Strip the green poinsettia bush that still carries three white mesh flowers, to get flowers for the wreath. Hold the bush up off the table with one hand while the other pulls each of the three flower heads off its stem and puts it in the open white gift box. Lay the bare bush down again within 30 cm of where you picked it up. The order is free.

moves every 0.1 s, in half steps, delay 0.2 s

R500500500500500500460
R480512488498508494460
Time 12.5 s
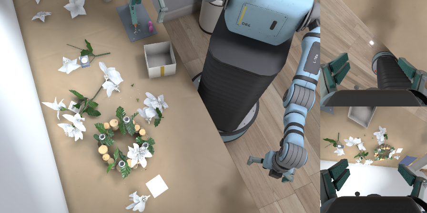C567 R488691423478590463565486426120e503658501 L595758300500600500408500539120e617719352

R446528469494520484460
R427546457492530478460
R427560453494532478460
R435570449492532478460
R447572449492532478467
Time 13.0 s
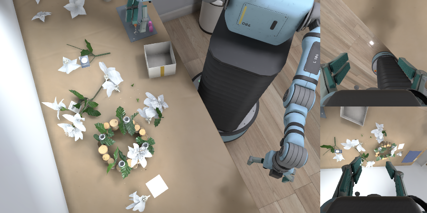C567 R475700415485592463548474416054e490666492 L595758300500600500408500539120e617720352

R453574449490530478500
R451574447488530478500
R443572449488532478500
R435562457490532478500
R434552467490532480500
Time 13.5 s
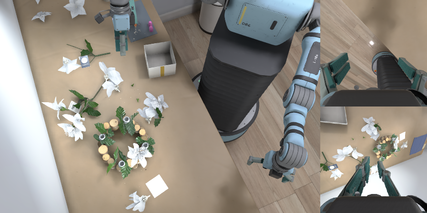C567 R462719402496591460520461410021e483672484 L595758300500600500408500539120e617720352

R438548475490534482500
R450542483488534482500
R458542487488534480500
R468542490486534480500
R474540490486532480500
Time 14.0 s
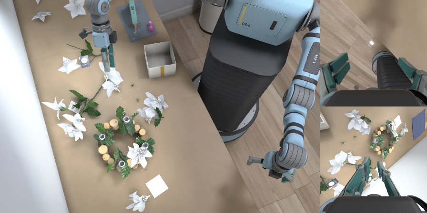C567 R447732395502588453485454413021e480671472 L595759300500600500408500539120e617720352

R480536488484530480500
R484534488484532480500
R488530490484532480500
R490528490482530480500
R492526490482530480500
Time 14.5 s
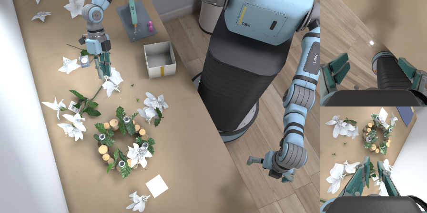C567 R442743392504581441452450428021e478677469 L595759300500600500408500539120e617719352

R492522490482530478500
R492520490482530478500
R492518492484530480500
R494516492484532480500
R494512492482532480500
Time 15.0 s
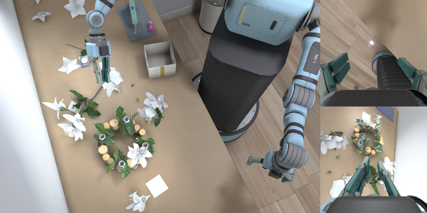C567 R440749390502570429425454452021e476684471 L595758300500600500408500539120e617719352

R494512492482530480500
R492510494484528480500
R492510494484530478500
R492508494482530478500
R492508496484530480500
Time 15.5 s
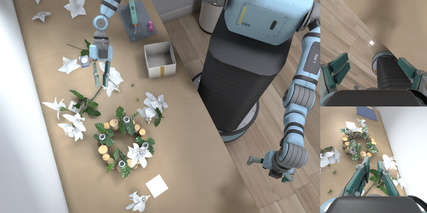C567 R438753388492558419407467485021e476693476 L595758300500600500408500539120e617719352

R492506496484530478500
R492506498484530478500
R492506498484528480500
R492504498484528478500
R494504498484530476500
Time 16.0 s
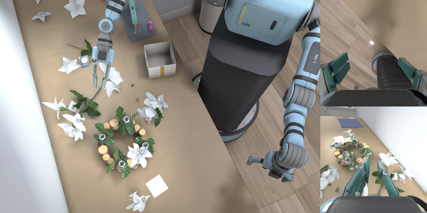C567 R436754387482550415402484512021e476698480 L595758300500600500408500539120e617719352

R492504500484530478500
R492504500484528478500
R494504502484528478500
R494504502486528478500
R494502502486528476500
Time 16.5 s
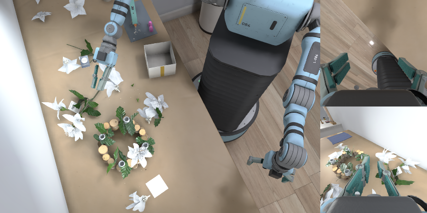C567 R434756386469543415408509539021e478704482 L595759300500600500408500539120e617719352

R494504502484528476500
R496504502484528476500
R496504504484528476500
R496502504484528476500
R496502502486528476500
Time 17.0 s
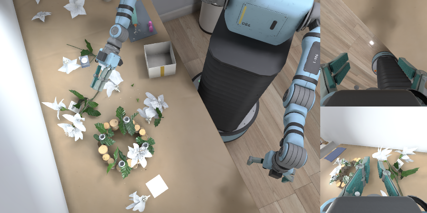C567 R432757387456541420426534558021e479711485 L595759300500600500408500539120e617719352

R498504502486528474500
R498504502486526476500
R498502504484526476500
R498502502484526476500
R500502502484528476500
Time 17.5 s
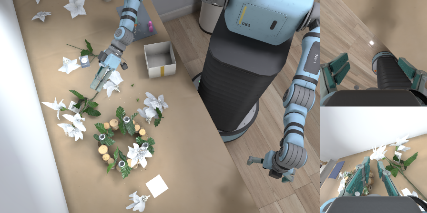C567 R431758388445542428456559568021e481718485 L595758300500600500408500539120e617719352

R500502502484528474500
R498500502486526476500
R498500500486526476500
R498500500484526476500
R498498500484528476500
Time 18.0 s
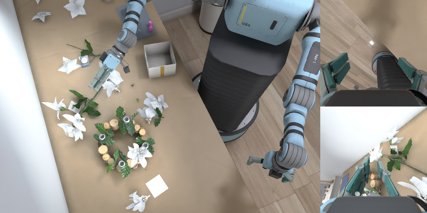C567 R431758388439546436485573567021e482724483 L595758300500600500408500539120e617719352

R498498498484528476500
R498496498484526476500
R496496498484526476500
R494496496486528476500
R492494496486528476500
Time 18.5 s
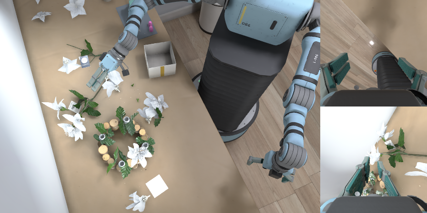C567 R430758388436553444519581555021e484731478 L595759300500600500408500539120e617719352

R492494496484528476500
R492494496484528478500
R490494494484528478500
R488492494486528478500
R486492494486528476500
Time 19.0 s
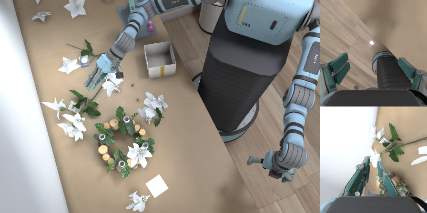C567 R428756387436561453550579535021e484736470 L595758300500600500408500539120e617719352

R486492494486528476500
R486494492486528476500
R486494492488528478500
R486496492488528478500
R486496492488528478500
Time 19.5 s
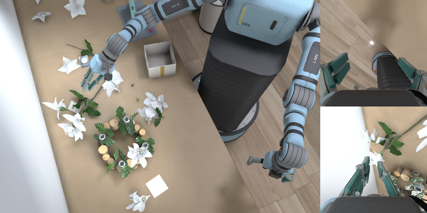C567 R424755385441571462575566507021e484737455 L595758300500600500408500539120e617719353

R486498492490528478500
R490498494494520484500
hold
hold
hold
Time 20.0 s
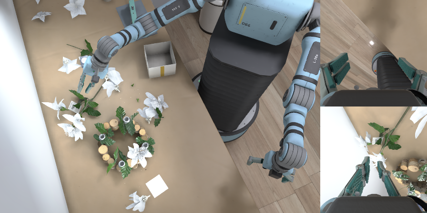C567 R421754383446578468584553488021e484735445 L595759300500600500408500539120e617719353

hold
R500504500 L500504500
R500516500e500516502 L500514500e500516500
R502530500e498532500 L500530500e500532500
R502544500e500544502 L500544500e500546500
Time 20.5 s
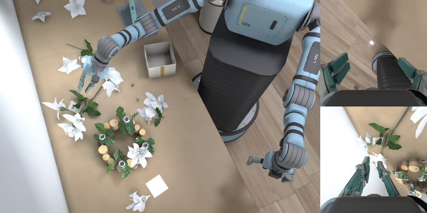C567 R421755383446578468584553488021e485735445 L595759300500600500408500539120e617719353

R500552500e500546502 L500552500e500548502
R500546500e500542502 L500546500e500544500
R500540500e500540500 L500542500e500542500
R500536500e498538500 L500538500e500540500
R500538500e500538500 L500538500e500540500
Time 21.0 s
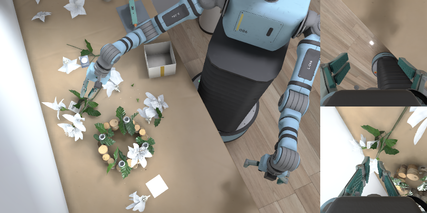C567 R421767383446578468584553488021e485746446 L595771300500600500408500539120e617730353

R500538500e498538500 L500536500e500538500
R500538500e500540500 L502538500e500540500
R502538500e498540500 L502538500e500542500
R502538500e498540500 L500540500e500540500
R500534502e498538500 L500534500e500538498
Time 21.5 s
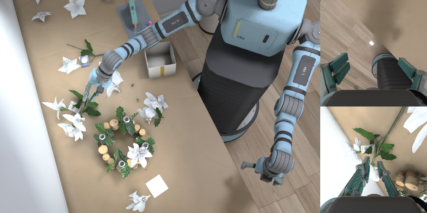C567 R421777383446578468584553488021e485756445 L595782300500600500408500539120e617741353

R500520500e496528498 L500520500e498528498
hold
R500500500
hold
hold
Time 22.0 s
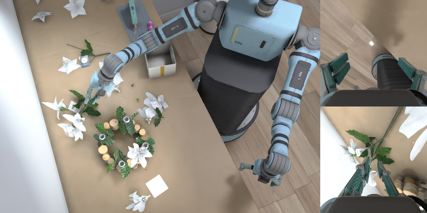C567 R421783383446578468584553488021e484764445 L595787300500600500408500539120e617749352

hold
R486504492496512490500
R472510482492522480500
R472514478492522480500
R478516480494516486500
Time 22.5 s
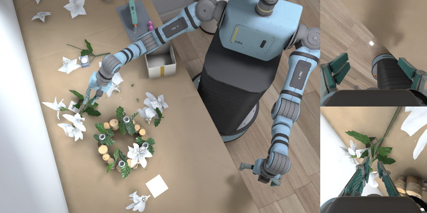C567 R419784382448580469586549483021e484763443 L595787300500600500408500539120e617748352

R480520484498510492500
R482526486
R484530488500502500500
R484530490
R488518494
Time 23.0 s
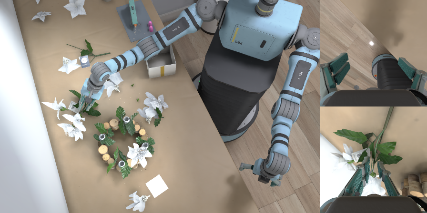C567 R413791377454585472588539473021e485754429 L595787300500600500408500539120e617748352

hold
R500500500
hold
hold
R500500500500500500486
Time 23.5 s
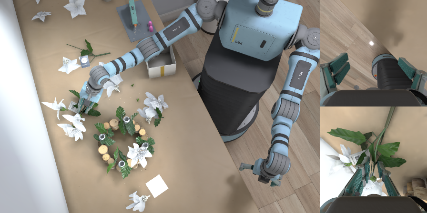C567 R411793376454584472588539472021e485753428 L595787300500600500408500539120e617748352

hold
R500500500
hold
hold
R498504500500500500497
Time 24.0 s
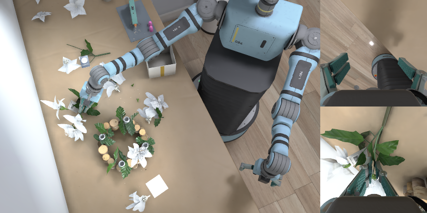C567 R411793376454584472588539472007e485753428 L595787300500600500408500539120e617748352

hold
R500502500
hold
hold
hold
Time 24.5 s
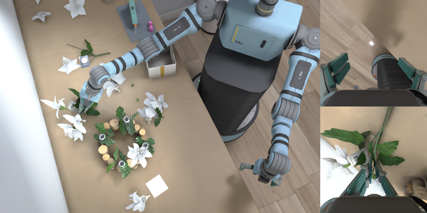C567 R411793376454584472588539473007e485753428 L595787300500600500408500539120e617748352

hold
R496494494496500504500
R494484488490500506500
R492476486488500506500
R492472488486500508500
R494470492486496508500
R496470496488494506500
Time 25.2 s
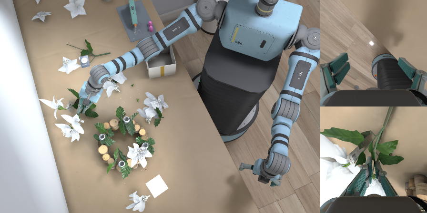C567 R410789374451580467586541470006e485754429 L595787300500600500408500539120e617748352

R496468502490490506500
R496468506492488504500
R496458508494486504500
R496450510494486502500
R496436514496486502500
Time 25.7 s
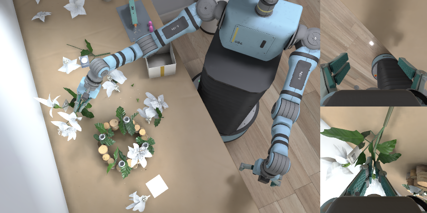C567 R409782373449574456586542472006e483755434 L595787300500600500408500539120e617748352

R496428516498488500500
R498450512
R498482504
hold
hold
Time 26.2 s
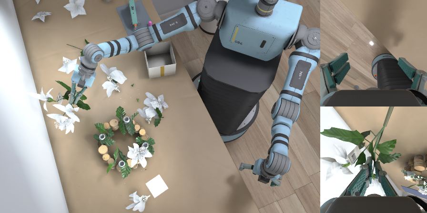C567 R408767376453572449588542480006e480749438 L595787300500600500408500539120e617748352

hold
R502494500 L500496500
R502486500e500490502 L500488500e500488500
R500478500e500480502 L502478500e500478500
R500470502e500470502 L502470500e500470500
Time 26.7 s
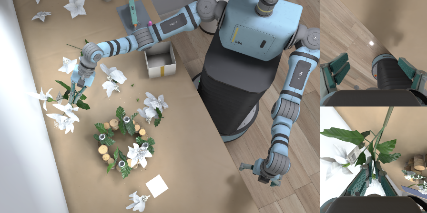C567 R407766376453573449588542480006e480748437 L595787300500600500408500539120e617747352

R502464502e500466502 L500464502e500466500
R502456500e500460500 L500456502e500460500
R500450500e500454498 L500450500e500454500
R500452500e500454498 L502452500e500454498
R500456500e500458500 L502456500e500456500
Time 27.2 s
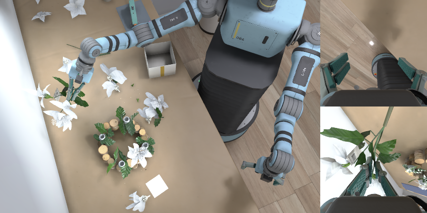C567 R408758377453572449588542480006e480740437 L595778300500600500408500539120e617740352

R500460500e500460502 L500460500e500460500
R500458500e500460502 L500460500e500460500
R502458500e500460502 L500460500e500460500
R502460500e500462502 L500462500e500460500
R500458500e500460500 L500458500e500458500
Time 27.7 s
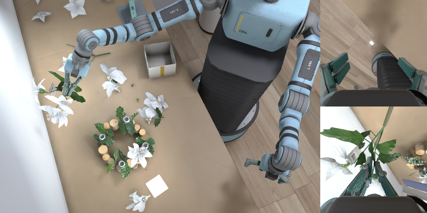C567 R407746376453572449588542480006e480729437 L595766300500600500408500539120e617728352

R500460500e500460500 L500460500e500460500
R500462500e500462502 L500462500e500462500
R500462500e500462502 L500462500e500462500
R502460500e500462502 L502460500e500462500
R502460500e500462502 L502460500e500462500
